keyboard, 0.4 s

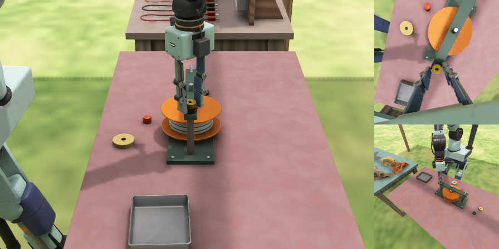R 4 645 1218, 1 100 0, 78 -1 63, 37. Base. Camera 805, 0 50 86, 100 1 0

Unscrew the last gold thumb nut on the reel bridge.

> r1 e47
